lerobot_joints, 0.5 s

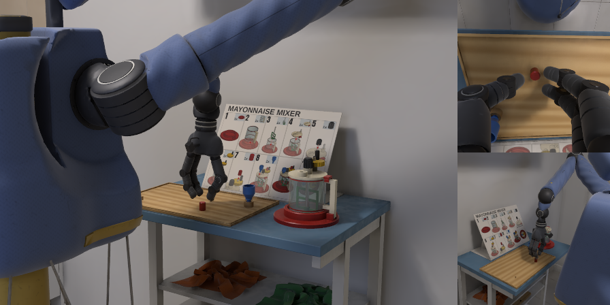R joints 122 28 -120 143 -57 6 104, 464 -82 64, 0 5 -100, -9 99 5, 28, tips 0 -26 177, 15 24 178, -15 25 178. Torso joints 567. Camera -806 -1283 514, 74 64 -19, 66 -75 0
{"j1.pos": 122.5, "j2.pos": 27.9, "j3.pos": -120.1, "j4.pos": 142.8, "j5.pos": -56.8, "j6.pos": 6.1, "j7.pos": 104.2, "grip.pos": 18, "thumb_x.pos": 0.0, "thumb_y.pos": -26.0, "thumb_z.pos": 176.7, "index_x.pos": 15.2, "index_y.pos": 24.3, "index_z.pos": 178.3, "middle_x.pos": -15.2, "middle_y.pos": 24.6, "middle_z.pos": 177.9, "t1.pos": 567.3}

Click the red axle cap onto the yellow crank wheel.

{"j1.pos": 122.3, "j2.pos": 27.9, "j3.pos": -120.1, "j4.pos": 142.7, "j5.pos": -56.9, "j6.pos": 6.0, "j7.pos": 104.1, "grip.pos": 18, "thumb_x.pos": 0.0, "thumb_y.pos": -26.1, "thumb_z.pos": 176.7, "index_x.pos": 15.2, "index_y.pos": 24.8, "index_z.pos": 177.6, "middle_x.pos": -15.2, "middle_y.pos": 24.1, "middle_z.pos": 177.8, "t1.pos": 567.1}
